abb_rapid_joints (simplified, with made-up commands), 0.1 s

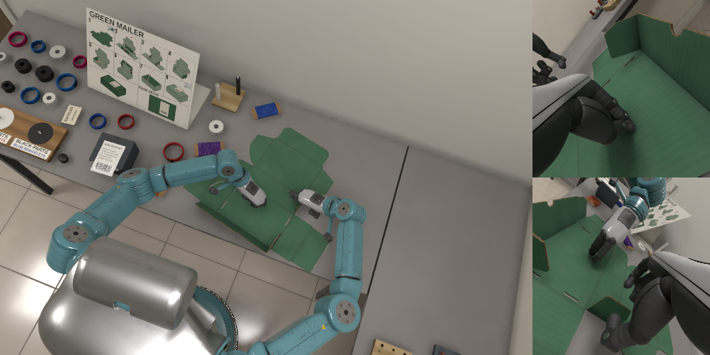R joints 79 30 -72 60 112 -66 -68, 588 -127 82, 1 14 -99, 6 99 14, 29, tips 16 16 107, 16 77 108, 6 43 75. L joints 57 16 -53 77 70 -70 -44, 518 18 15, 1 -1 -100, -9 100 -1, 0, tips 12 -48 121, 20 -42 122, 5 -49 123. Torso joints 272. Base. Camera 146 -209 1381, 32 17 -93, 58 -81 5
T_ROB_R: MoveAbsJ [78.5,29.7,-72.4,60.2,112.3,-65.8,-68.2], v10, fine, tool0;
T_ROB_R: g_MoveTo 29.4;
T_ROB_R: Set_thumb [15.6,16.0,106.9];
T_ROB_R: Set_index [16.0,77.4,107.6];
T_ROB_R: Set_middle [6.3,43.4,74.8];
T_ROB_L: MoveAbsJ [57.1,16.1,-52.9,77.2,70.3,-70.2,-43.8], v10, fine, tool0;
T_ROB_L: g_MoveTo 0.0;
T_ROB_L: Set_thumb [12.5,-47.8,120.7];
T_ROB_L: Set_index [20.4,-42.0,122.0];
T_ROB_L: Set_middle [4.6,-49.0,123.1];
Set_torso [271.9];
Set_base [0.0,0.0,0.0];

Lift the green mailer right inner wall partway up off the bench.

T_ROB_R: MoveAbsJ [77.1,37.7,-72.9,65.8,115.2,-66.4,-70.9], v400, fine, tool0;
T_ROB_R: g_MoveTo 29.2;
T_ROB_R: Set_thumb [16.3,15.2,106.4];
T_ROB_R: Set_index [16.1,77.5,107.6];
T_ROB_R: Set_middle [6.3,43.3,74.4];
T_ROB_L: MoveAbsJ [56.6,15.7,-53.3,75.5,70.3,-69.9,-44.8], v80, fine, tool0;
T_ROB_L: g_MoveTo 0.1;
T_ROB_L: Set_thumb [19.8,-76.7,103.6];
T_ROB_L: Set_index [18.7,-25.9,111.9];
T_ROB_L: Set_middle [5.0,-37.2,117.4];
Set_base [0.0,0.1,0.0];
